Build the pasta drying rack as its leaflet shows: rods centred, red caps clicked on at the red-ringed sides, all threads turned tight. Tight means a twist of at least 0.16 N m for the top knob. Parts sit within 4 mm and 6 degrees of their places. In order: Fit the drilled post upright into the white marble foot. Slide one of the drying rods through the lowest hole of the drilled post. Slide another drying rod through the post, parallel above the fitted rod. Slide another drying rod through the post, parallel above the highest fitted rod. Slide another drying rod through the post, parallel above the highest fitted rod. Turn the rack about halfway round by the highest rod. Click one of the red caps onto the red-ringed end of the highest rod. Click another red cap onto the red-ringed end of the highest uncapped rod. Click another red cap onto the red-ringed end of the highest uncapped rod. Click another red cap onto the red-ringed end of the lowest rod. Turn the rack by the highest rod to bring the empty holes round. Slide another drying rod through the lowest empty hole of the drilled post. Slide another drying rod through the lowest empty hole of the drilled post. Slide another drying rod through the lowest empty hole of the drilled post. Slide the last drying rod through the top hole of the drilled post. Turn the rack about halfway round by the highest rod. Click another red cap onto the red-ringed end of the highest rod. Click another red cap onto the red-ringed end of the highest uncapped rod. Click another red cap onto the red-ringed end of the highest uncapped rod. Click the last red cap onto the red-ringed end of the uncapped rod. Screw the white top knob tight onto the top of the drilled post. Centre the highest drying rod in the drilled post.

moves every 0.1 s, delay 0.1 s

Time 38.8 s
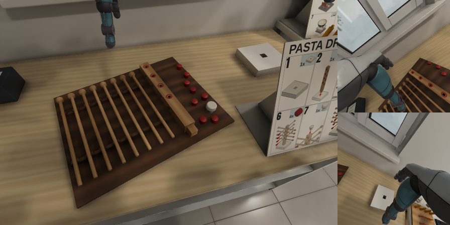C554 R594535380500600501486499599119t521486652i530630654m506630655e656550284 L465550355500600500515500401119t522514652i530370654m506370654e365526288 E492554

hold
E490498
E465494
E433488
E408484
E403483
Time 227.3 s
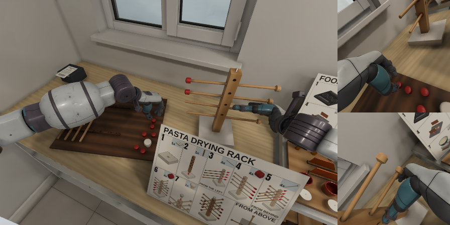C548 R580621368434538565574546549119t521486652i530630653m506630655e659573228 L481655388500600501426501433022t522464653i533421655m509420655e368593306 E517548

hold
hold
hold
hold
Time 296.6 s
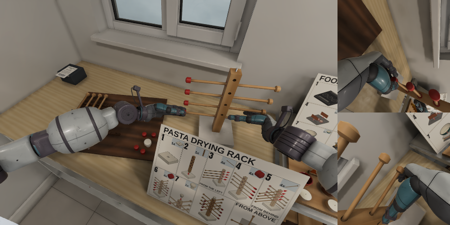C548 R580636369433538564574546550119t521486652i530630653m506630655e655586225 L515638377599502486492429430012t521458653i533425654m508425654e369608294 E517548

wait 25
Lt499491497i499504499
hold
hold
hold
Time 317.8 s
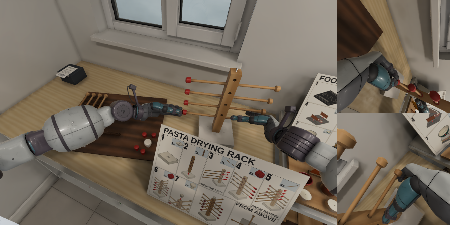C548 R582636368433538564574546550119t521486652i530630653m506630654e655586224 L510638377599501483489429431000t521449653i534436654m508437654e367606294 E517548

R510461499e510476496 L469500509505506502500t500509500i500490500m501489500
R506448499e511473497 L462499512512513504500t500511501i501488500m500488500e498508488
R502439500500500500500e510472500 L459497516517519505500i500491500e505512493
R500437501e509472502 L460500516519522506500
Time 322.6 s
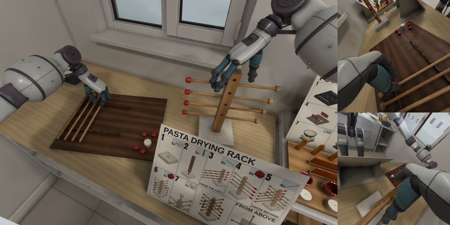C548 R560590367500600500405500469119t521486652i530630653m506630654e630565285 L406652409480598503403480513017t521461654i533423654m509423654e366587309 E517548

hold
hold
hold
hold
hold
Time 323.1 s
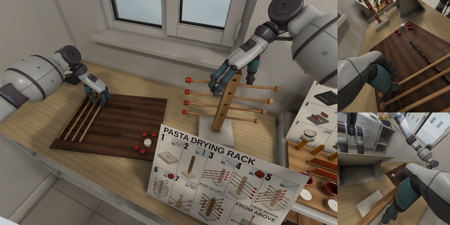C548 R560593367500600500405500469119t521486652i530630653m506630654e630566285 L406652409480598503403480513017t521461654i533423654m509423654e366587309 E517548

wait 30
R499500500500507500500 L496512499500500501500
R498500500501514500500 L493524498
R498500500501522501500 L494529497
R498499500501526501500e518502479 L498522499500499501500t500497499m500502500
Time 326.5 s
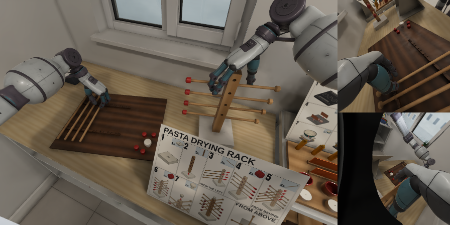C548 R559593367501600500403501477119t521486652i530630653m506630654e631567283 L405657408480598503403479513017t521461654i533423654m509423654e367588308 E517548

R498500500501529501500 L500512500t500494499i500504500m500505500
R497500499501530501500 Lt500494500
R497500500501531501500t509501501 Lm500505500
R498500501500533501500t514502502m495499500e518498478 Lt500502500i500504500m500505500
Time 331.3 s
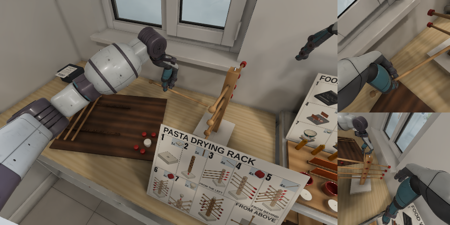C548 R613564353499600501462499593119t521486652i530630653m506630655e663553232 L500628408487598483446479418005t521456653i533431654m509431654e404597329 E517548

L516500490
hold
R500500500 L502500499
hold
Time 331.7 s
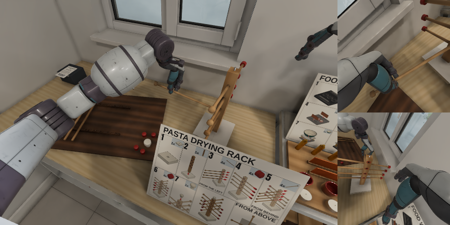C548 R613564353500600501462499593119t521486652i530630653m506630655e662553232 L505628405487598483446479418005t521456653i533431654m509431654e407598330 E517548

hold
hold
hold
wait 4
Lt500486496i499506498
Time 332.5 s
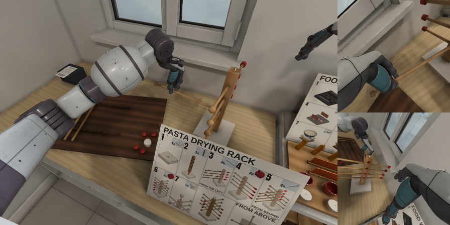C548 R613564353500600501462499593119t521486652i530630653m506630655e662553232 L505628405487598483446479418005t521456653i533431654m509431654e408598330 E517548

hold
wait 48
Lt499486495i500505498m499508496
hold
L500499499
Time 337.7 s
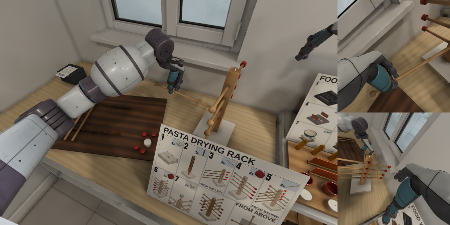C548 R613564353500600501462499593119t521486652i530630653m506630655e662553232 L505628405487598483446479418005t521456653i534431654m509431654e408598330 E517548

hold
L503499497
L506500496
L509500495
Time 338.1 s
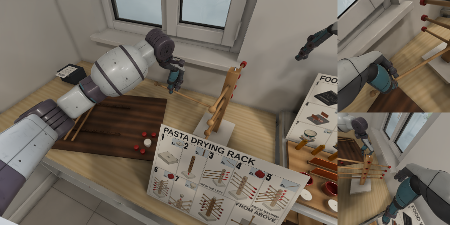C548 R613564353500600501462499593119t521486652i530630653m506630655e662553232 L506628404487598483446479418005t521456653i534431654m509431654e408598330 E517548

L508500495
hold
hold
L500500500
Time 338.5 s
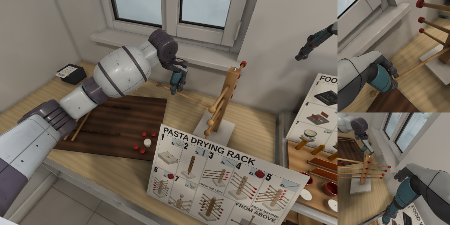C548 R613564353500600501462499593119t521486652i530630653m506630655e662553232 L508628403487598483446479418005t521456653i534431654m509431654e409599330 E517548

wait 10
Lt501486495
hold
hold
hold
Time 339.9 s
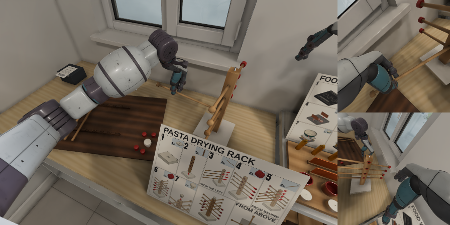C548 R613564353500600501462499593119t521486652i530630653m506630655e662553232 L508628403487598483446479418005t521456653i534431654m509431654e409599330 E517548

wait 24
L509502494499500499500
L520503487
L532503479499500499500
L540501475e522506503
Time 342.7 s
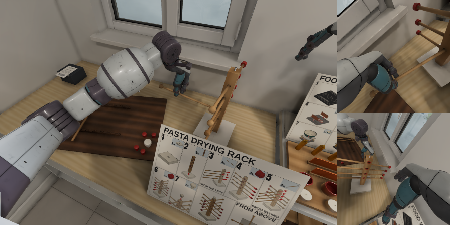C548 R613564353500600501462499593119t521486652i530630653m506630655e663553232 L513629399488598482446478419005t521456652i534430654m509431654e412600330 E517548

L544500472e526505503
L545499471e529506503
L545499470e531508503
L544501471e531507502
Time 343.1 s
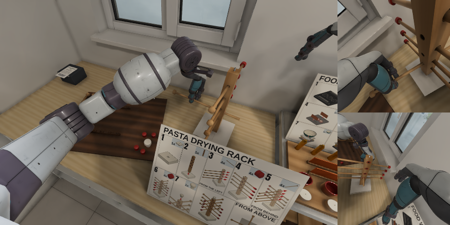C548 R613564353500600501463499593119t521486652i530630653m506630655e662553232 L530629388488598482446478419005t521456652i534430654m509431654e422603331 E517548

L537500477
L528499483t501489497m500506497
L515500490t500496499i500501499m500502499
Lt500501500i500499500m500499500
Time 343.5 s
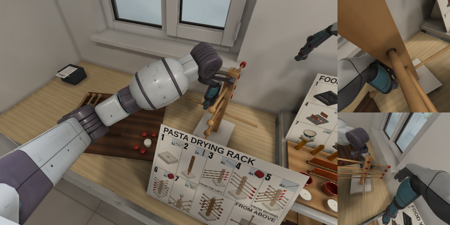C548 R613565353500600501462499593119t521486652i530630653m506630655e662553233 L544630380488598482446478419005t521456653i534430654m509431654e433605332 E517548

hold
Lt500501500i500499500m500499500
Li500499500m500499500
Lt500503500i500497500m500497500
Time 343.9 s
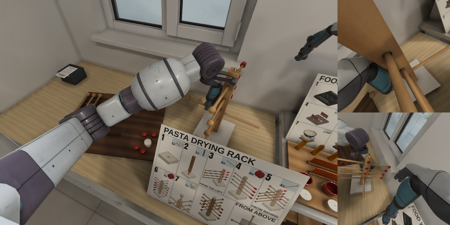C548 R613565353500600501462499593119t521486652i530630653m506630655e663553232 L545630379488598482446478419008t521458653i534429654m509430654e434605332 E517548

Li500497500m500497500
Li500497500
Li500497500m500496500
Lt500499500
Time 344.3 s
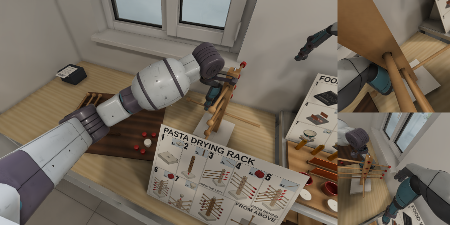C548 R613565353500600501462499593119t521486652i530630653m506630655e662553232 L545630379488598482446478419014t521461653i534425654m509426654e434605332 E517548

Lt500499500
Li499499500
Lt500501500
Lt500501500
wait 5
L497486501
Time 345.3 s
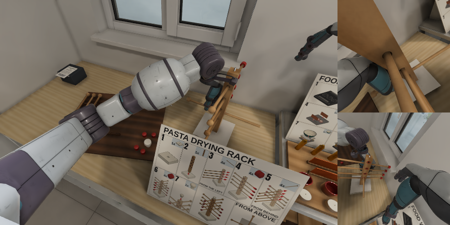C548 R613565353500600501462499593119t521486652i530630653m506630655e662553232 L545630379488598482446478419017t521461653i533423654m509423654e434605332 E517548

L492474505
L477474516
L461489525
L450497531
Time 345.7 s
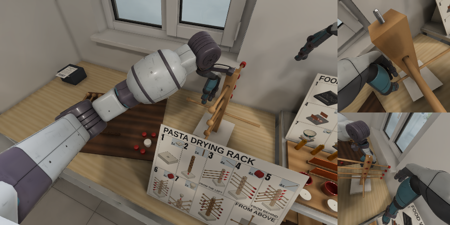C548 R613565353499600501463499593119t521486652i530630653m506630655e662553233 L539622383488598482446478419017t521461653i533423654m509423654e432602334 E517548

L447498531500502499500e459491497
L443499526500506500500
L439500520500509500500
L436502514500513500500
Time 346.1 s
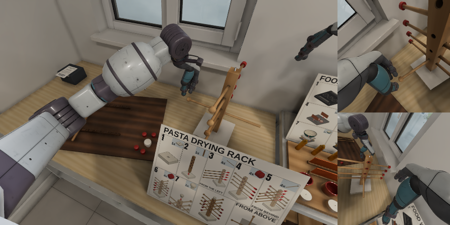C548 R613564353500600501462499593119t521486652i530630653m506630655e662553232 L517621394487598483442478422017t521461653i533423654m509423654e416599332 E517548

L434504510500516500500
L433505509500517500500
L433507509500517500500
L433509509500517500500
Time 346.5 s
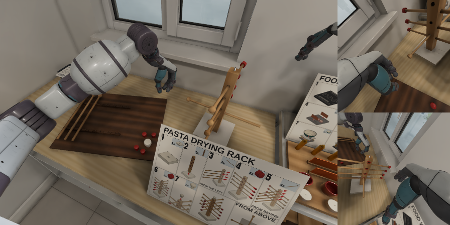C548 R613564353500600501462499593119t521486652i530630653m506630655e663553232 L490622399484598486426479436017t521461653i533423654m509423654e396595326 E517548

L434511509500517500500e459486481
L434511509500517500500
L434512509500517501500
L434514509500517501500
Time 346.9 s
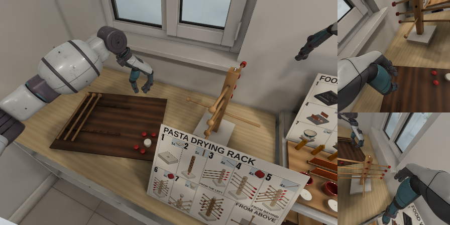C548 R613564353500600501462499593119t521486652i530630653m506630655e662553232 L464626402482598491413479455017t521461653i533423654m509423654e379590318 E517548

L434517508500517501500
L434518508500517500500
L435520508499517500500
L436521508499517501500
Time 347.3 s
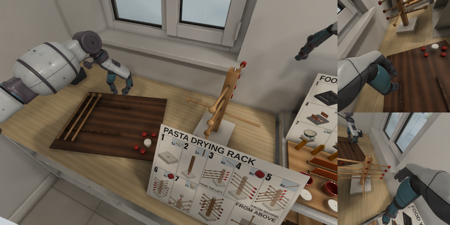C548 R613564353500600501462499593119t521486652i530630653m506630655e662553232 L437633406480598496405480477017t521461653i533423654m509423654e368586311 E517548

L436521509500516501500
L437523508501516501500
L439525508500516501500e498495500
L446526507500515501500e501496503
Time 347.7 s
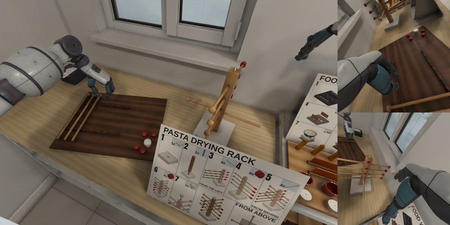C548 R613564353500600501463499593119t521486652i530630653m506630655e662553232 L411642409480598501402480499017t521461653i533423654m509423654e365585308 E517548

L456526506500512501500
L474525503500507501500
L490520502
L500512500
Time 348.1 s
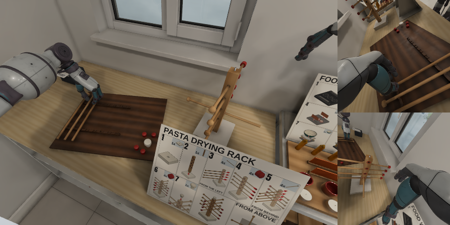C548 R613564353500600501463499593119t521486652i530630653m506630655e663553232 L396651411480598503403480513017t521461653i533423654m509423654e366585309 E517548

hold
hold
L500500500
hold
hold
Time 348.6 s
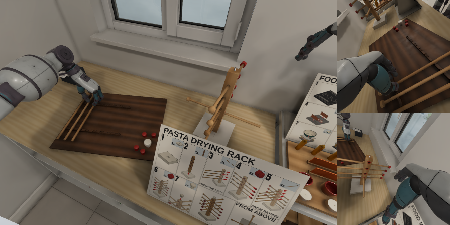C548 R613564353500600501462499593119t521486652i530630653m506630655e662553232 L396654411479598503403479513017t521461653i533423654m509423654e366586309 E517548

hold
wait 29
L498510497
L497520494
L497524494
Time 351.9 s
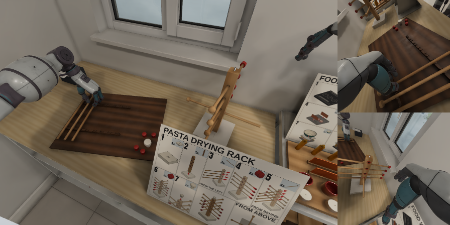C548 R613564353500600501462499593119t521486652i530630653m506630655e662553232 L395656411479598503403479513017t521461653i533423654m509423654e366586309 E517548

L499518498
L500511499
hold
L499500500500500501500
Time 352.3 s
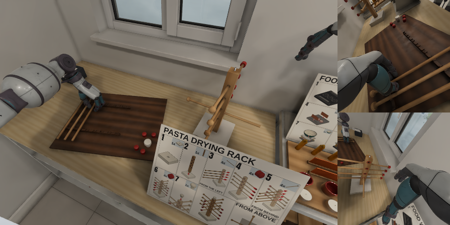C548 R613564353500600501463499593119t521486652i530630653m506630655e662553232 L395663409479598503403479513017t521461653i533423654m509423654e367589308 E517548

Lt500499500i500501500m500502500
Lt500496500i500504500m500505500
hold
Lt500496500i500504500m500505500
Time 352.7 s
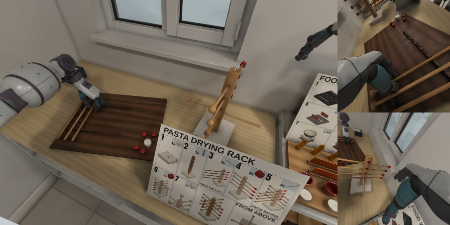C548 R613564353500600501462499593119t521486652i530630653m506630655e662553232 L395663409478598503403478513013t521459653i533425654m509426655e367589308 E517548

Lt500496500i500504500m500505500
Li500504500m500505500
Lt500501500i500504500m500500499
L500500500t500498500i500501500m500502499
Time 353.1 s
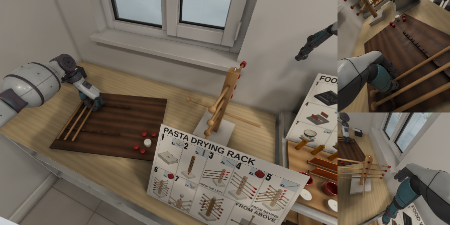C548 R613564353500600501462499593119t521486652i530630653m506630655e662553232 L395662409478598503403478513007t521457653i534429655m509430655e367589308 E517548

Lt501491498i499502499m500505498
Lt502485496i499505498m499508497
Lt502484494i499506497m499508496
Lt502484495i499507498m499509496
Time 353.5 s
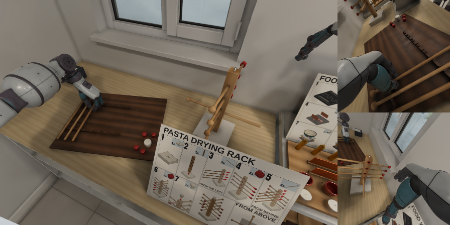C548 R613564353500600501462499593119t521486652i530630653m506630655e662553232 L395662409478598503403478513005t521456653i533430654m509430655e367589308 E517548

hold
Li499507498
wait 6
L500485500
L503469500500499500500
L515454501500495500500
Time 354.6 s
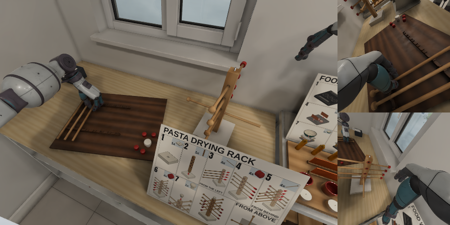C548 R613564353500600501463499593119t521486652i530630653m506630655e662553232 L395661409478598503403478513004t521456653i534430655m509431655e367588308 E517548

L531453501499490500500
L544455501499485500500e497490502
L552461502500482499500e500493504
L556466502500481499500e504497506
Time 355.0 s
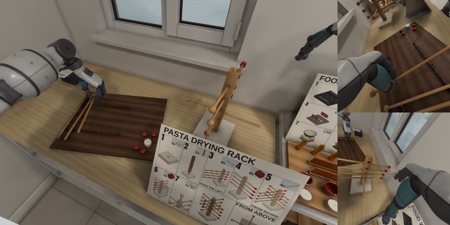C548 R613564353500600501462499593119t521486652i530630653m506630655e663553233 L405643410478597500403478501004t522456653i534430655m509431655e364584308 E517548

L558468502500481499500e508501509
L559469502500481499500e512502512
L559471502500480499500e515502513
L560473503500480499500
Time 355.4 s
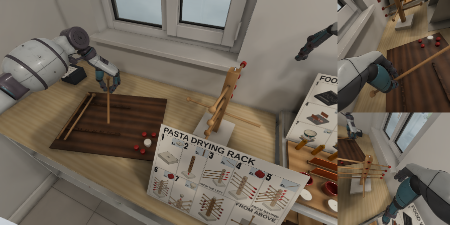C548 R613564353500600500462499593119t521486652i530630653m506630655e662553232 L428630410479598494406478475004t522456653i534430655m509431655e367583311 E517548

L561476502500480500500
L563480502500479500500
L563482502501479500500
L564484503501479499500
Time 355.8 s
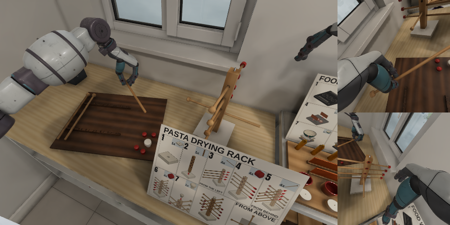C548 R613565353500600501462499593119t521486652i530630653m506630655e662553233 L453620411481597488416478450004t522456653i534430655m509431655e376585319 E517548

L564487502500479499500
L564491501500479500500
L561494500501481500500
L552497496501486500500
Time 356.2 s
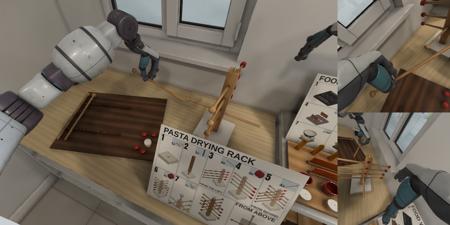C548 R613565353500600501462499593119t521486652i530630653m506630655e662553233 L479615412485598483435478428004t522456653i534430655m509431655e392588328 E517548

L540497493501491500500e524503511
L531499488500495500500
L526499486
L523499486
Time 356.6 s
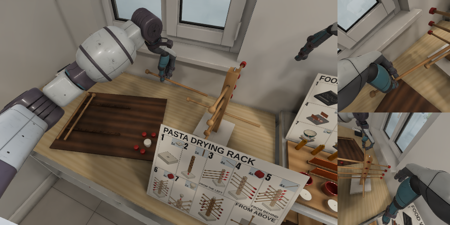C548 R613565353500600500463499593119t521486652i530630653m506630655e662553232 L496614409488598482447478418004t522456653i534430655m509431655e403590332 E517548

L520499487
L513501492
L505500497
Lt501484495m499507497
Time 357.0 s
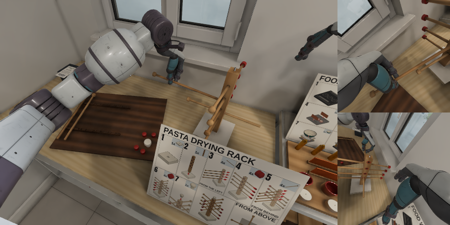C548 R613564353500600501462499593119t521486652i530630653m506630655e662553232 L504614404488598482447478418004t522456653i534430655m509431655e407592333 E517548

hold
hold
hold
hold
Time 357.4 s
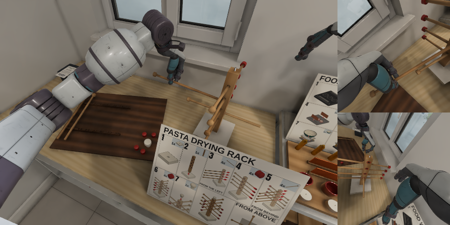C548 R613564353500600501462499593119t521486652i530630653m506630655e662553232 L505614404488598482447478418004t521456653i534430655m509431655e407592333 E517548

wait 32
Lt500484495i498508497
hold
hold
L501501500
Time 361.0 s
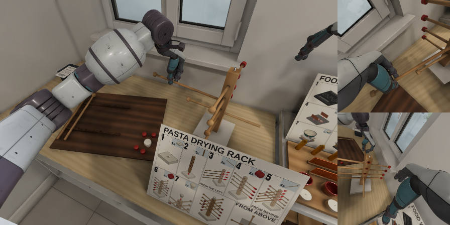C548 R613564353500600501462499593119t521486652i530630653m506630655e662553232 L505614404488598482447478418004t521456653i533431654m509431655e407592333 E517548

L501502501
L503502499
L505500498
L507500495
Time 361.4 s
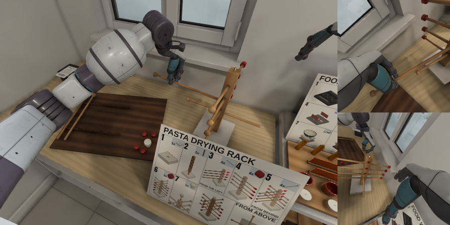C548 R613564353500600501462499593119t521486652i530630653m506630655e662553232 L505614404488598482447478418004t521456653i533431654m509431655e408592333 E517548

L508499495
L506500496
hold
hold
